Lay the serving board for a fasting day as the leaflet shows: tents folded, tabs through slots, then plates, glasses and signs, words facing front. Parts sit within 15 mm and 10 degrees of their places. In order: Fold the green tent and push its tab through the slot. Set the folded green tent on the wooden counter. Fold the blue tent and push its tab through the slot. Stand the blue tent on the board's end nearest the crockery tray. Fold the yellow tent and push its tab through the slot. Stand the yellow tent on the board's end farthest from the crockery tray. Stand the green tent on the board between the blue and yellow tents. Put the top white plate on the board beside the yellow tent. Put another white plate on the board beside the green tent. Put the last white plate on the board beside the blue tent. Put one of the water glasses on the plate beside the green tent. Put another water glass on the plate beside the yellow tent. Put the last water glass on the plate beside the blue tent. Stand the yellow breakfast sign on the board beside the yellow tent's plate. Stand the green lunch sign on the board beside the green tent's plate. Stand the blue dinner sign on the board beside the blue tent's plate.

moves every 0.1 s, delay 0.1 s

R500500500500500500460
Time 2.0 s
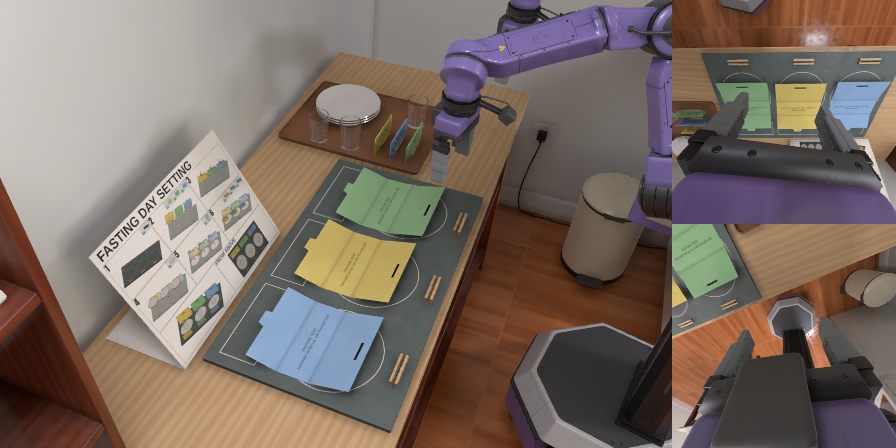C543 R602692582500600500557500582094e681643610 L557695499500600500443500418094e639623501

R499502499500502501460
R497506496499504503460
R493515492498509506472
R488526487497515510500
R482538482496521514500
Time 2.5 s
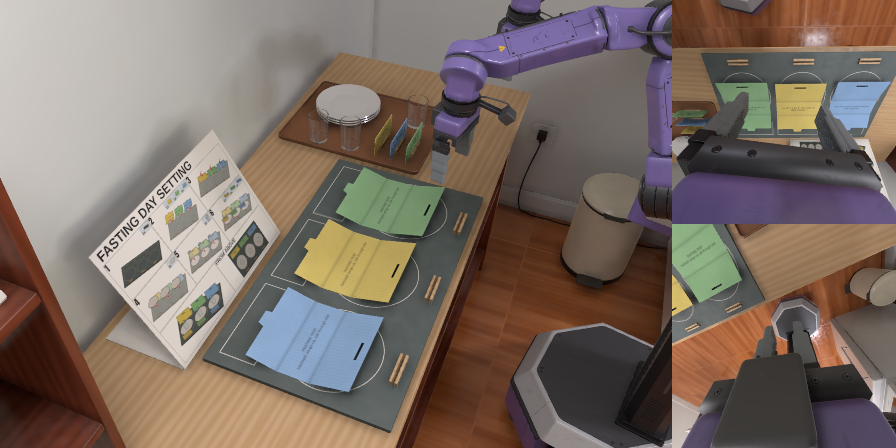C543 R601695580496600499562503579026e681644611 L557695499500600500443500418094e639623501

R477547478495527518500
R474553475494531520500
R472556473493534522500
R472557472493535523500
R472558472493535524500
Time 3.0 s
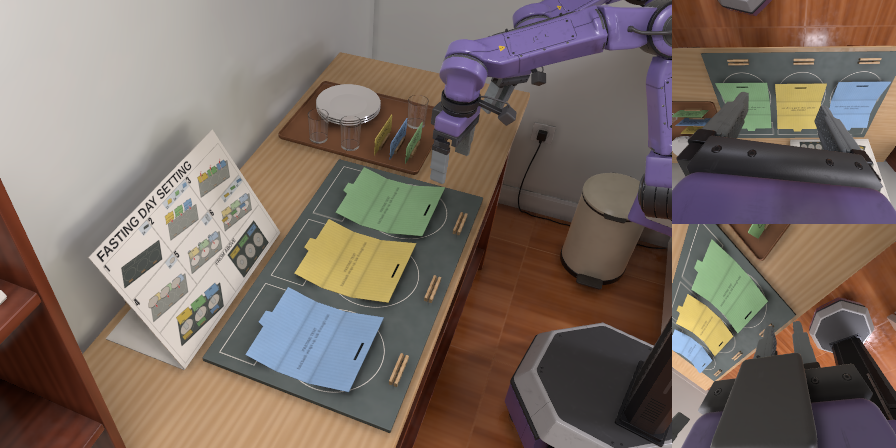C543 R591714572472596500584525549026e678652616 L557695499500600500443500418094e639623501

R473557472492534524500
R473557472492533524500
R474556473493533524500
R474556474493534523500
R476552476494532522500
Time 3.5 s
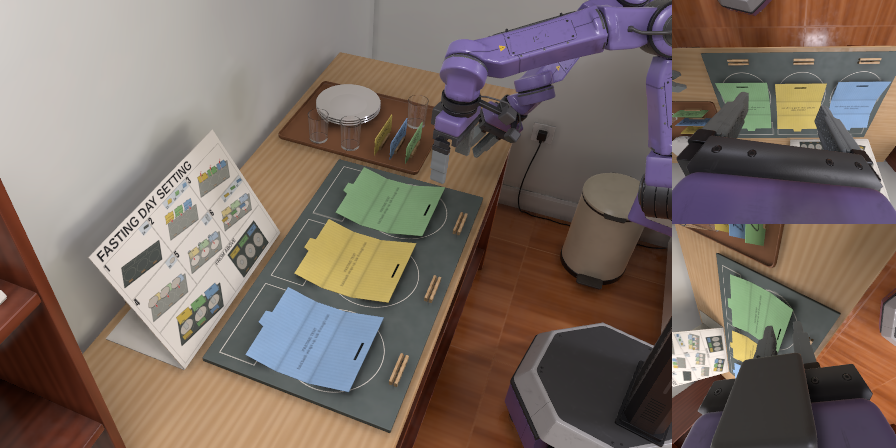C543 R580737562446583512584554504026e669660611 L557695499500600500443500418094e639623501

R478547479494529520500
R483536483496522517500
R489525488497516512500
R493514493498510508500
R497507497
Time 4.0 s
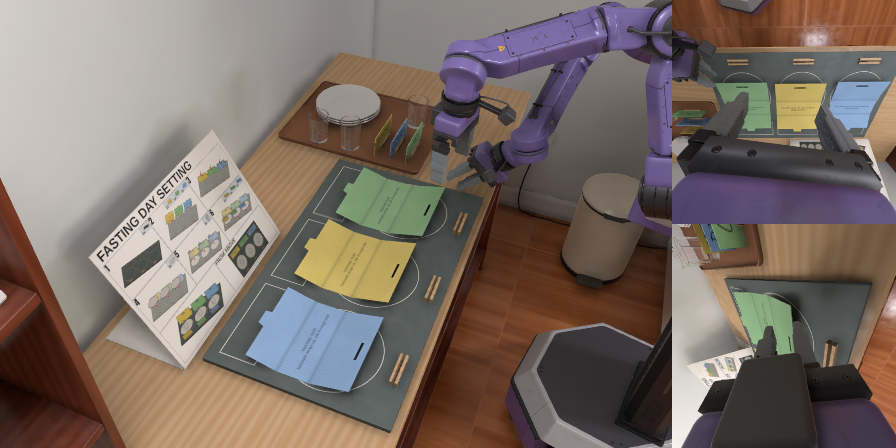C543 R573753555436571527567570474026e657671596 L557695499500600500443500418094e639623501

R499504498
hold
hold
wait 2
R498504501
R495510503
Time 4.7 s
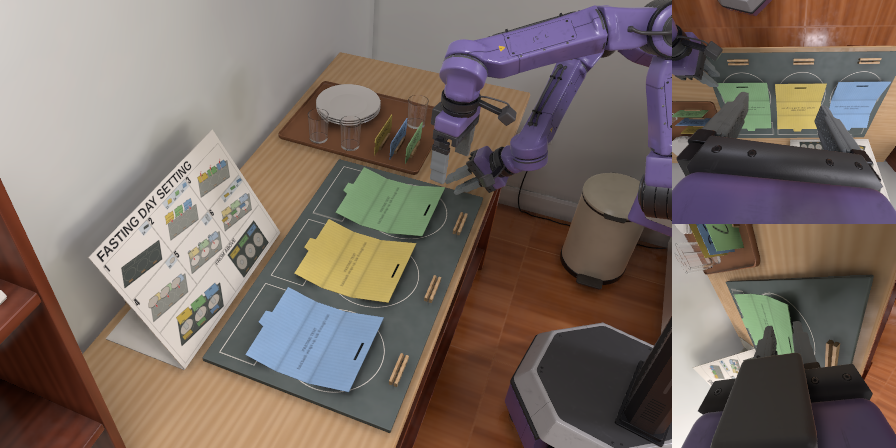C543 R572754554435570529564572472026e656673594 L557695499500600500443500418094e639623501

R490518505
R485524507500501501500
R482522508
R480516509
R482505508
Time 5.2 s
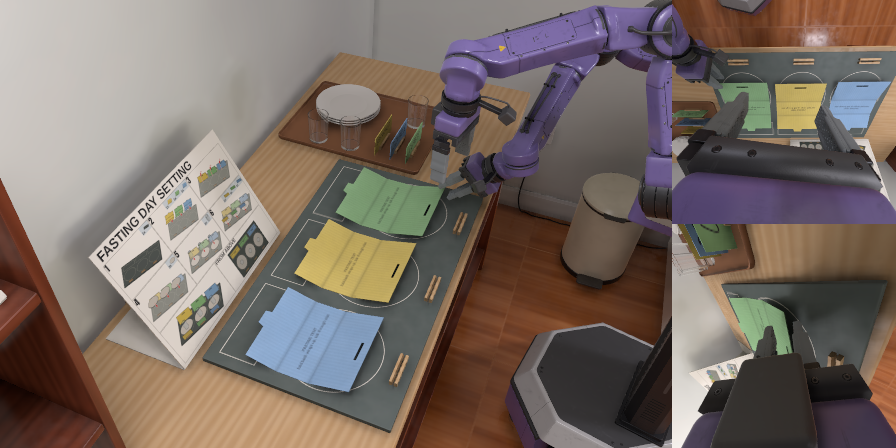C543 R568761556435570530563572471026e654679592 L557695499500600500443500418094e639623501

R484495507
R487487506
R489482505
R492483504
R494487503
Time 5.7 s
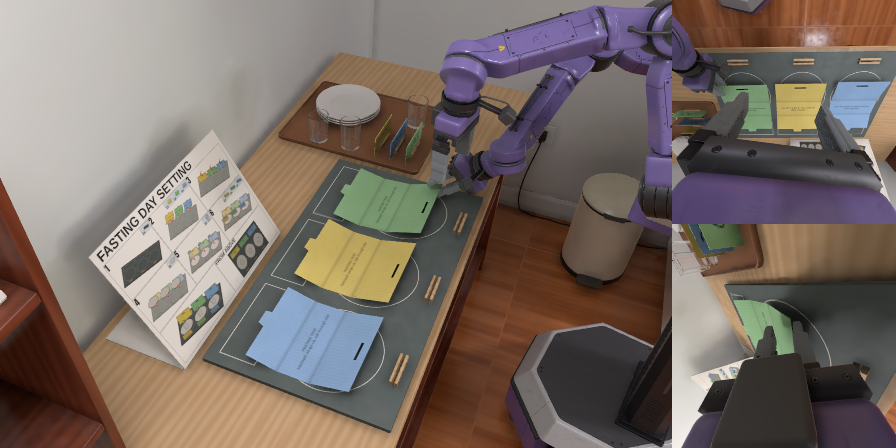C543 R562759559434569530563572471026e654681591 L557695499500600500443500418094e639623501

R496492502
hold
R499498500
hold
R500500500500500500474
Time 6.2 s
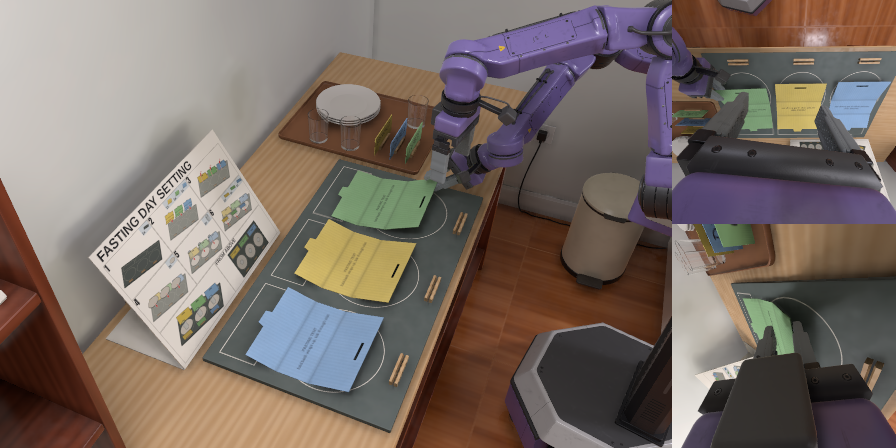C543 R560756560434569530563572471026e654680592 L557695499500600500443500418094e639623501

hold
hold
hold
hold
hold
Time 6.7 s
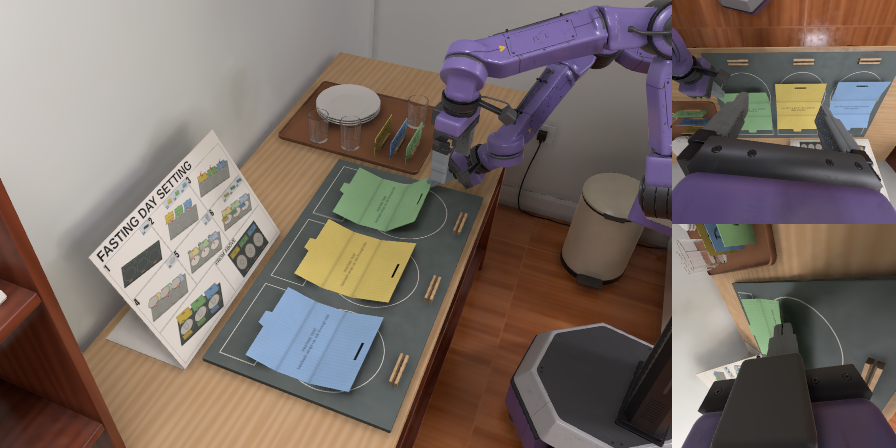C543 R560756560434569530563573472001e654680592 L557695499500600500443500418094e639623501

R502497499 L501502503502500499460
R503491498 L502505506505500497460
R506481497 L504512512511500493467
R509470497 L506517518517501490500
R514460499499500497500 L508523525522501486500
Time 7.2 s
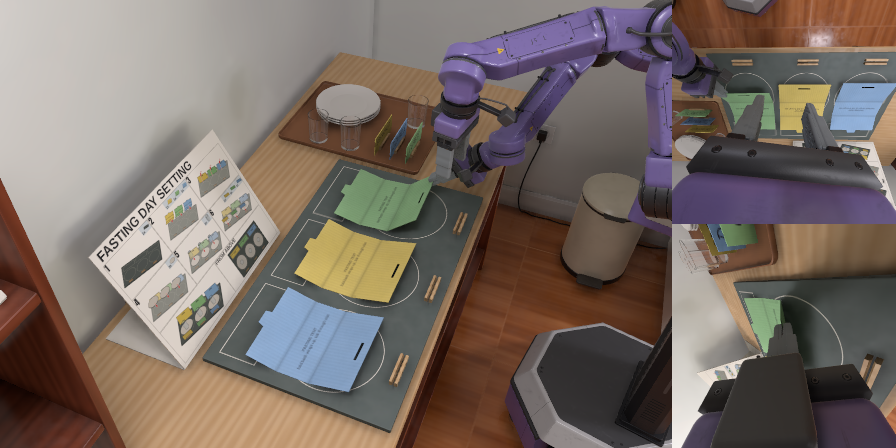C543 R561753560434569530563573471000e654678592 L557696501503600504443505418049e637623499

R519453502497501494500 L510527530527501484500
R526448506495502490500 L511529533529501482500e460505464
R532446511493504486500 L511529534531501481500e456510464
R538446515491505483500 L511528535531501481500
R541446518489505480500 L511528534531501481500
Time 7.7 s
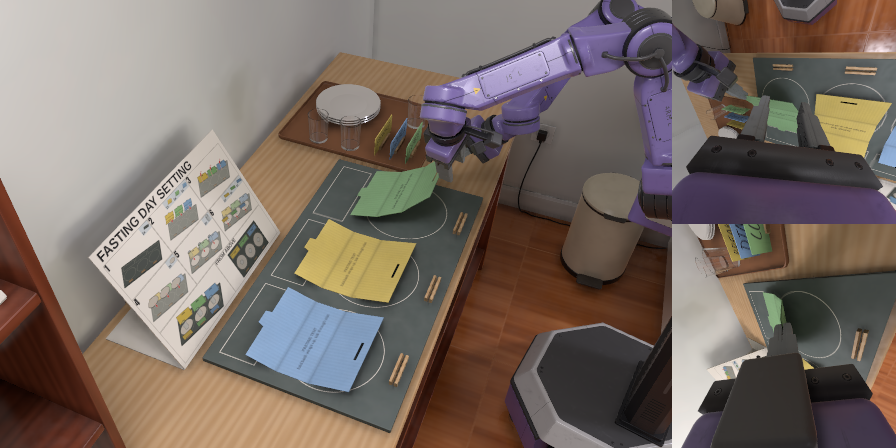C543 R569736560440575528568566467000e660665598 L561707512525590537447544428040e624623486

R543446519488505479500 L510528533531501481500
R544445519488505478500 L510527533531501481500
R545445519488505478500 L509526532531501481500e450543469
R545445519488506478500 L509526531531501481500e452549473
R545444519488506478500 L509525530531501481500e454556477
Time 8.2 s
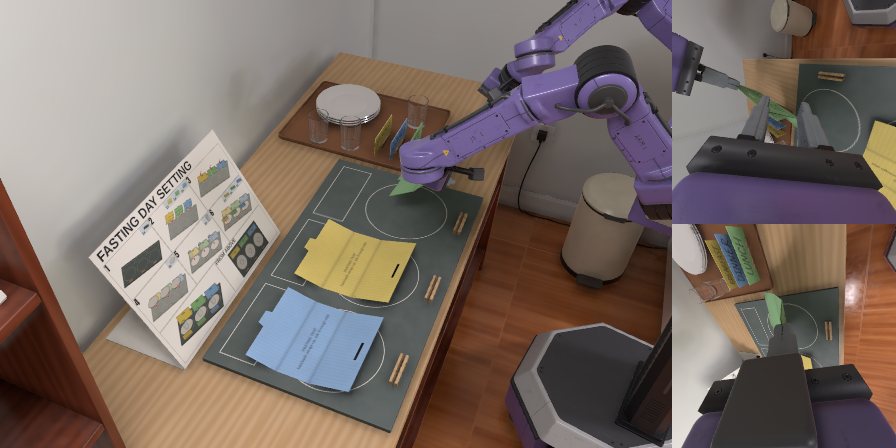C543 R586714567464592518579540454000e671653609 L565718526546558567464582455040e604635473

R544445518489505478500 L508524529531500482500e457561480
R541449516489505480500 L507522526529500483500e463562485
R536455514491504482500 L505520521525500485500
R527466511493503486500 L504515515519500489500
R518476508495502490500 L502510510513499492500
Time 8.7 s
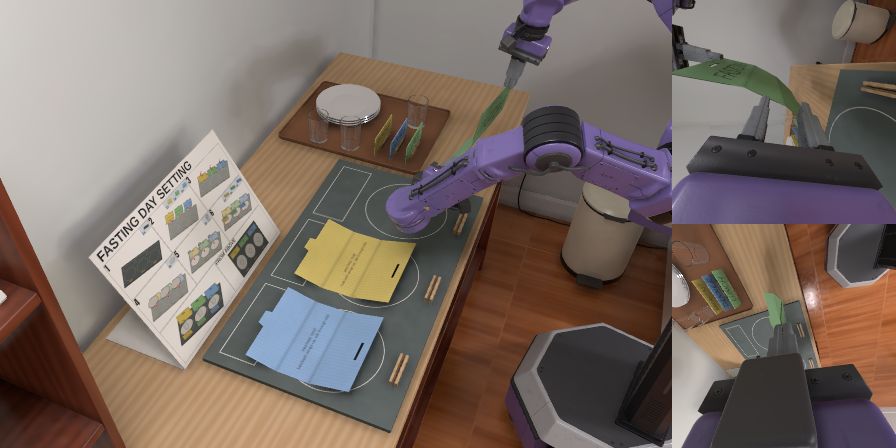C543 R601695574489599506583513445000e680645612 L569726536557518581484598489040e588657466

R510486505 L501506506
R506493502 L501503503504499497500
R503497501 L501501501502500499500
R501499501500501499500
hold
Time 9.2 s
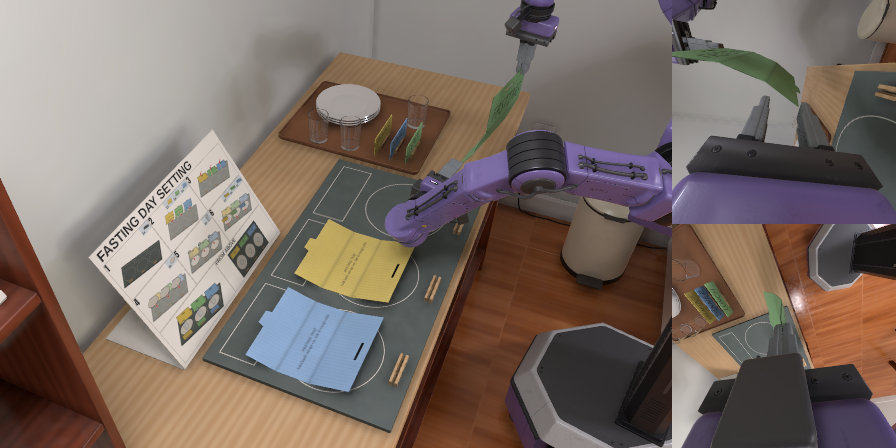C543 R607687576500600500582500443000e683643612 L569730539557500582494600504040e584666465

hold
hold
hold
L501500502496500495500
L502500503492500489500
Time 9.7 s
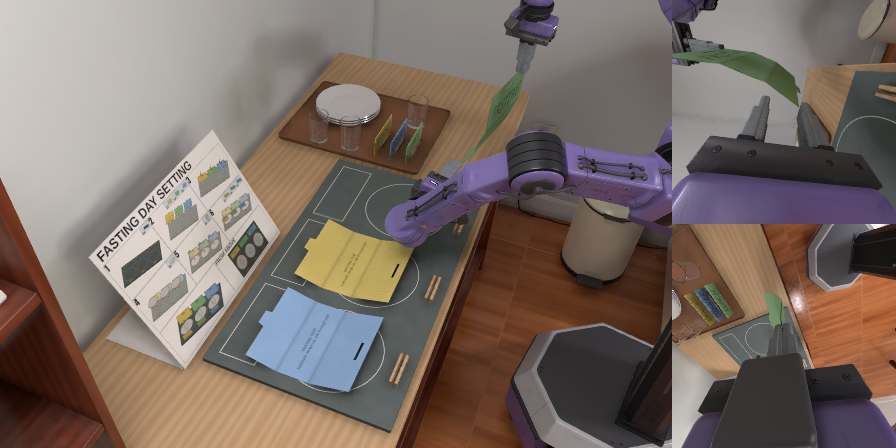C543 R607687576500600500582500443000e682643611 L569730539557500582494600504040e584666465

L505500506484500477500
L507500509476499467500e502492507
L509500511470499459500e502491510
L510500512468499455500e503490511
R501500500 L511500513470499457500e502493510
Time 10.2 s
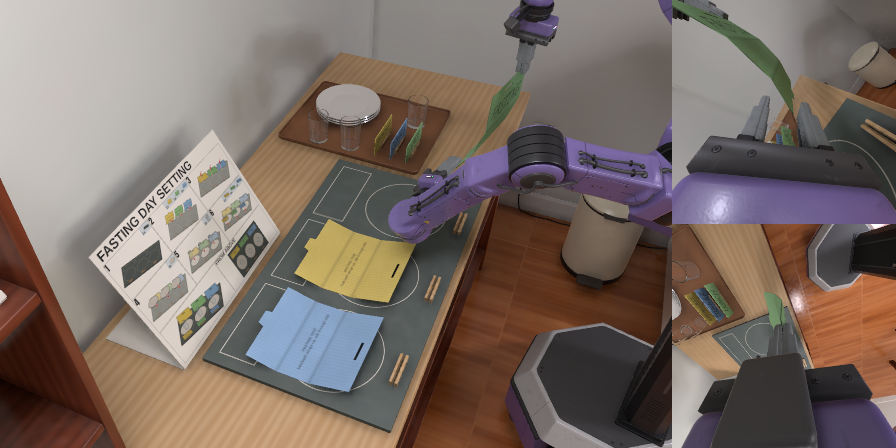C543 R607687576500600500582500443000e682643611 L572730542557502582530592477040e585665467

L512500515473499462500e502493511
L512500516479499471500
L512500516485499479500
L510500514490499487500
L508500510494499492500
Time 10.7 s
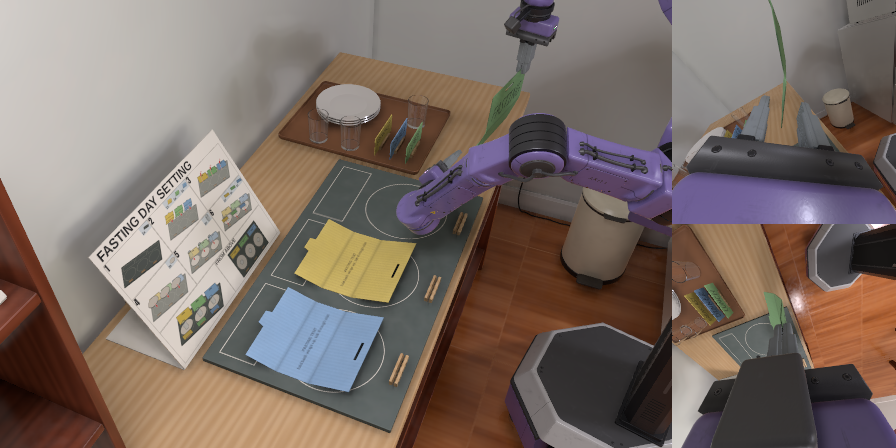C543 R607687576500600500582500443000e682643612 L576730548557503582566559453040e586662471

L505500506497500496500
L503500503499500498460
hold
hold
hold
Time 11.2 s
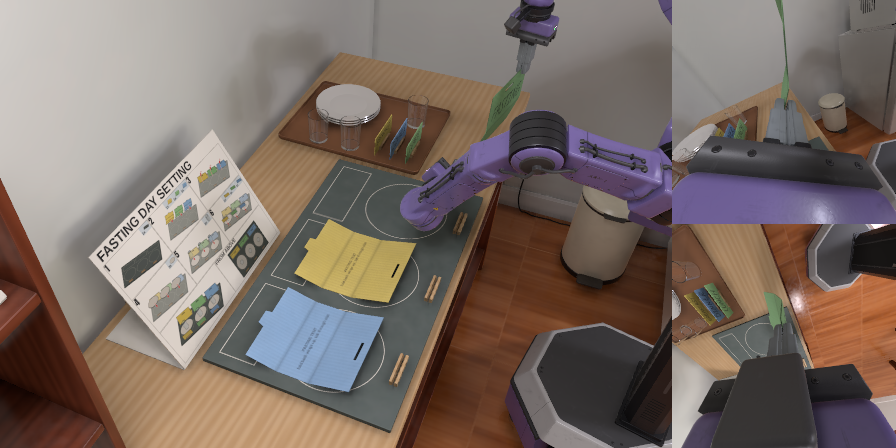C543 R607687576500600500582500443000e682643612 L578730550557503582569553451001e586661473

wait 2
L498499501502500503500
L496498502505500507500
L493495505510501515500
L490492507515501522500e500500504
L486487510521501531500e500500505
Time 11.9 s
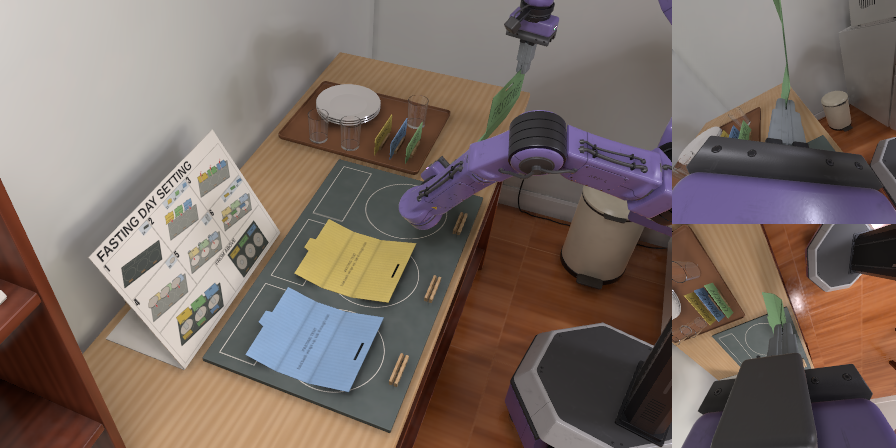C543 R607687576500600500582500443000e682643611 L577730551557504582565560453000e586661473

L484483511526501539500e501498505
L484479512530502545500e502496503
L485476511532502548500e502495501
L488474510532502549500e503493499
L490472508533502549500e504491498
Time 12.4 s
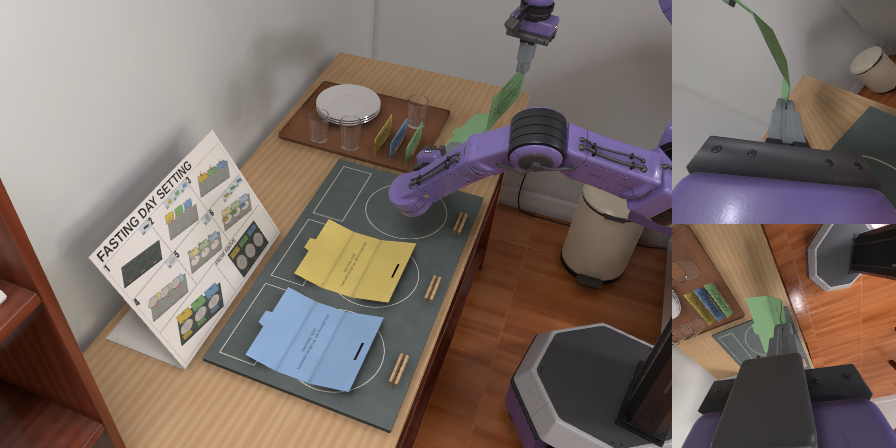C543 R607687576500600500582500443000e682643612 L571723555557504582523595480000e586661474

L493471506533502549500e505489497
L496471504533502549500e506487496
L500472502533502549500e507485494
L502472500533502550500
R500500500 L505473498533502550500
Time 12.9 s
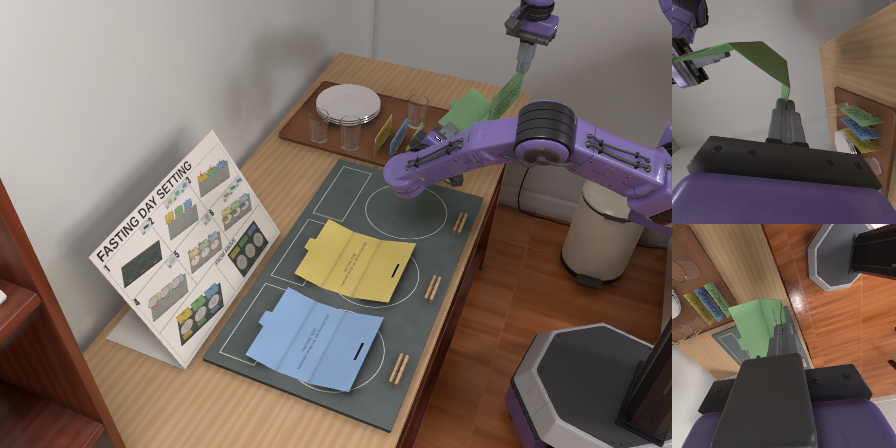C543 R607687576500600500582500443000e682643612 L568712557556503582458588525000e588656473

L507475497533502550500e509484490
L509478495533503549500e510484490
L511480494533503549500
L512483493532502549500
L513485493532502549500e510487487
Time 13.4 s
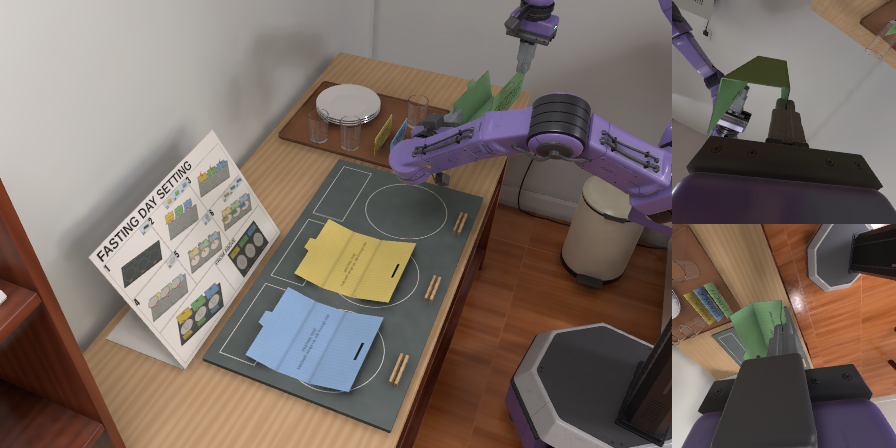C543 R607687576500600500582500443000e682643612 L571703556557503582420524554000e592650469

L514488492532502549500e510488488
L514491492531503548500e509489490
L512494493528502542500e508491491
L510496494523502536500
L507498496517501526500
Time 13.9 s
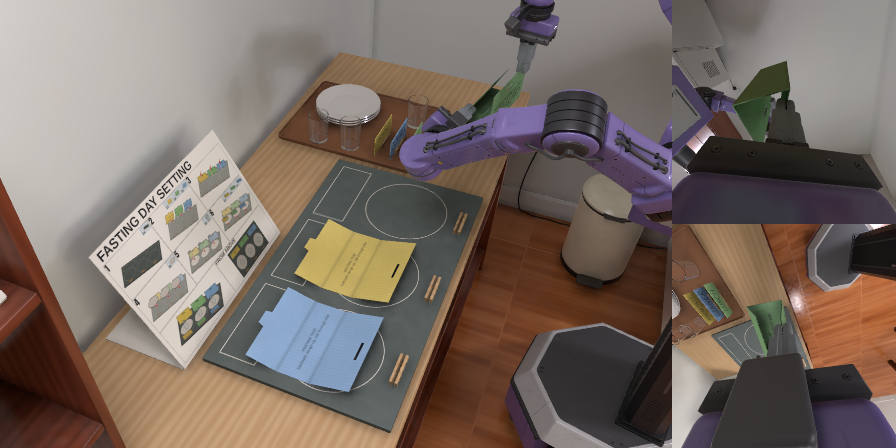C543 R607687576500600500582500443000e682643612 L576698553557503582430449550000e595645464

L505499498511501518500
L503500499506500510500
L502500500503500505500
L501500500
hold
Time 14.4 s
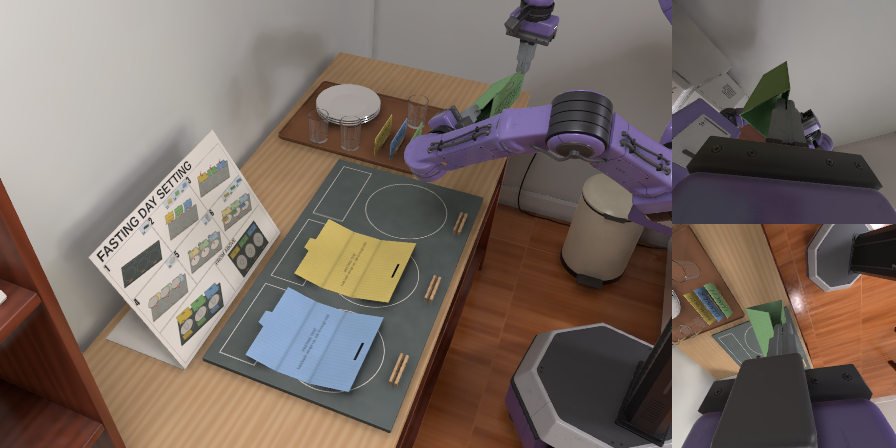C543 R607687576500600500582500443000e682643612 L578697552557503582446426540000e596644462

hold
L501499500501500502500
L501498500501500503500
L502496499503500505500
L503495499503500506500
L504494498504500506500
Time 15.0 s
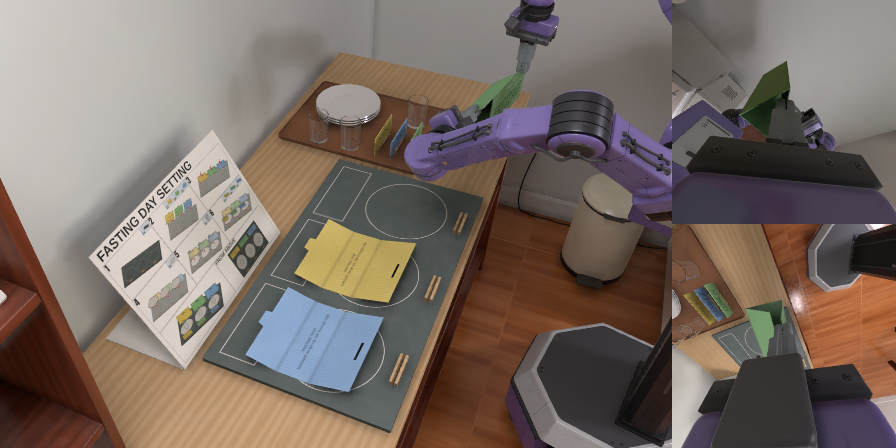C543 R607687576500600500582500443000e682643612 L578697552557503582448424539000e596644462

L504493498504500507500
L504493498504500507500
L504492498504500507500
L505493498504500506500
L505493498504500506500
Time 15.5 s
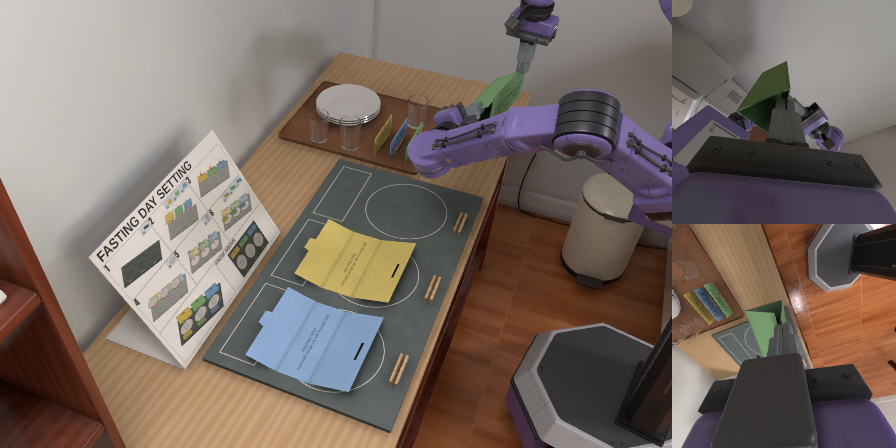C543 R607687576500600500582500443000e682643612 L579694551557503582456417534000e598643460

L504495498503500505500e505495499
L503497499503500504500
L502498499
hold
hold
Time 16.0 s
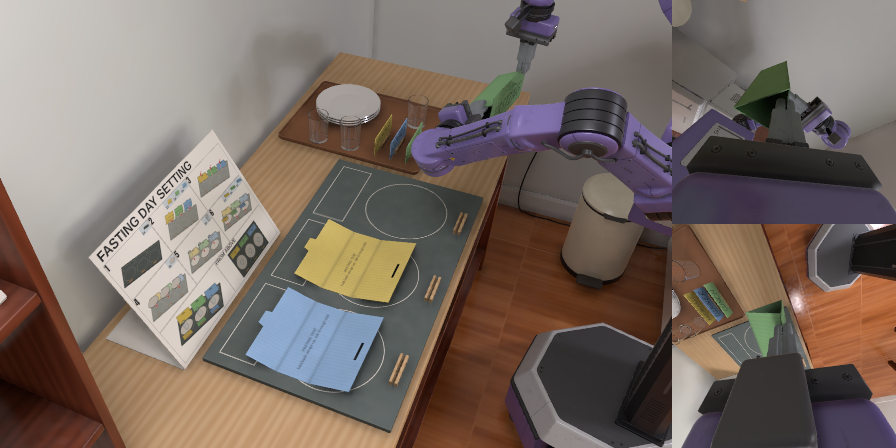C543 R607687576500600500582500443000e682643612 L580692550557503582461413530000e599641459

hold
R500500500500501500520
hold
R500500500
R500500500500500500500
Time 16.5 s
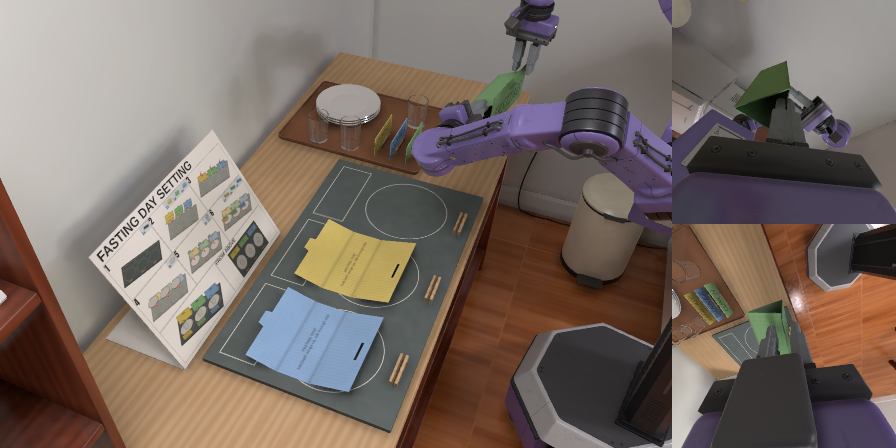C543 R607687576500600500582500443020e682643612 L581692550557503582462413530000e600641459

hold
R500496500499500498500 L500501500499500498500
R499492500498500496500 L501501500497500496500
R497486498497500496500 L502502499494500492500
R494484495497500497500 L502503499492499488500
R491487489500499502500 L503504498490499485500
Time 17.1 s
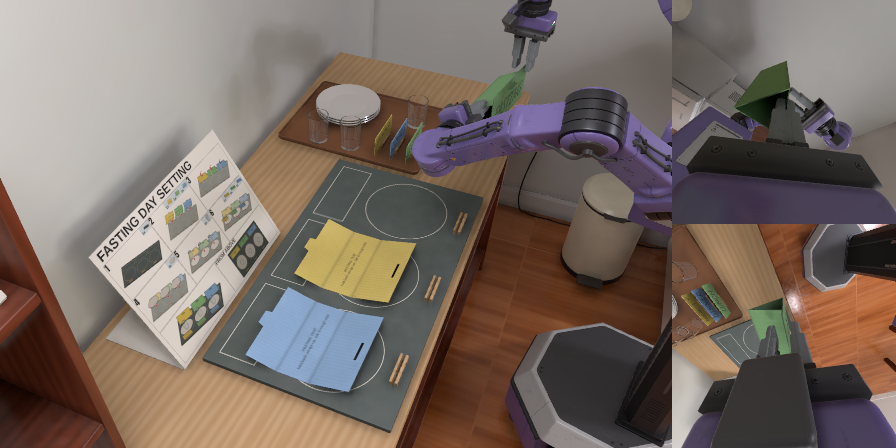C543 R607685576504600498582496443020e681642610 L581693550557503582457416533000e600641459

R489493483503499508514 L503505497488499482500
R487498478507499513500 L504505497487499481500e501498502
R487500475509500516500 L504504497487499480500e501497503
R487499474510501518500 L505504498488499481500
R488499474510500519500 L504503498489500483500
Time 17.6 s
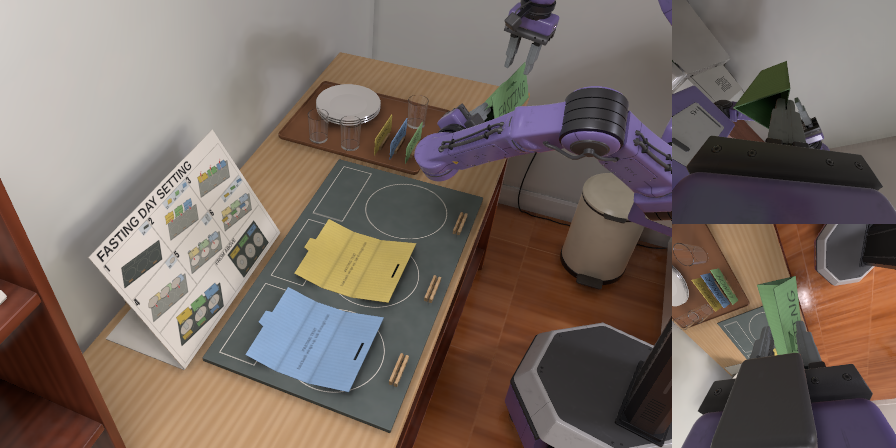C543 R602682569491600505582510444034e680641606 L582694549556503583438435545000e600641459

R489501478509500518500 L503503498491500487500
R490504483508500515500 L502502498493500491500
R492509491
R493512497503500505500 L501500500498500497500
R495512501
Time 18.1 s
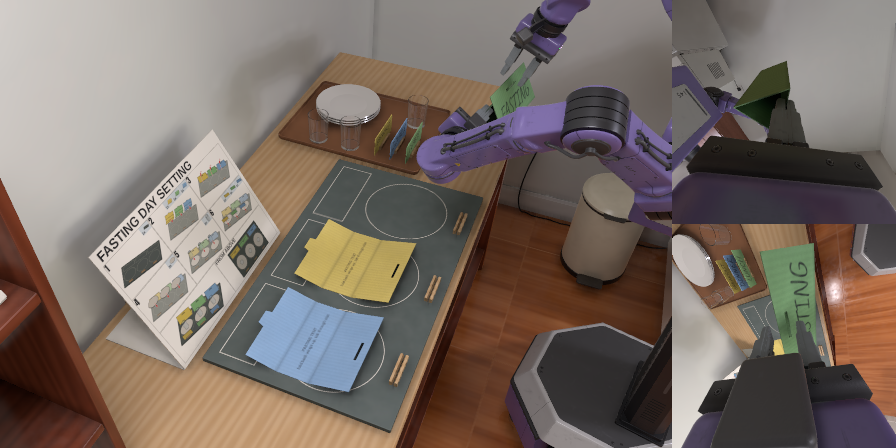C543 R598684561472595516578532446034e680639603 L583695548557504582429451551000e600640459

R497510501500500501500
R498506501
hold
R500501501
hold
R500500500500500500478
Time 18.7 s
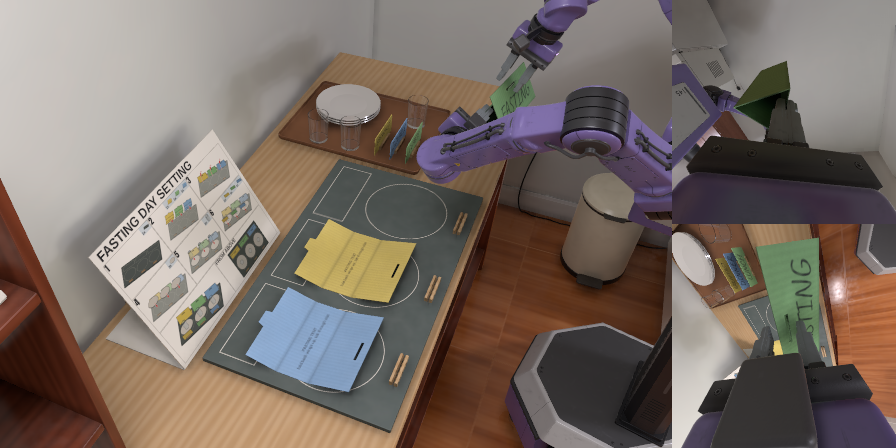C543 R596687562471594516577533446034e679640604 L583695548557503582429451551000e600641458

R500500500
hold
R500500500500500500497
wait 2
L501500500500500500514
hold
